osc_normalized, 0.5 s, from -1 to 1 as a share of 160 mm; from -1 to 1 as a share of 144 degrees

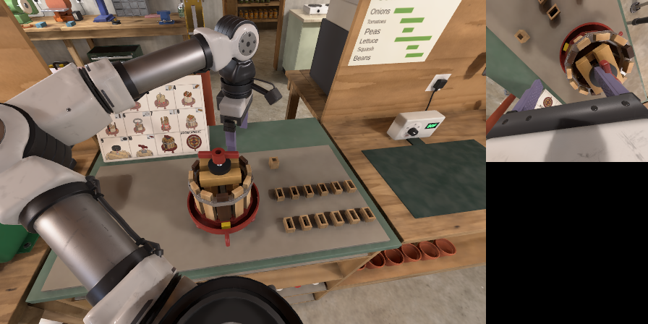R 665 -56 1136, 0 0 -100, -92 39 0, 100. Base. Camera 250 -11 1470, 69 -10 -72, -14 -99 0

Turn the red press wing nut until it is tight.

[-0.105, 0.477, -0.010, 0.001, 0.001, 0.120, -0.82, 0.000, 0.000, 0.000]
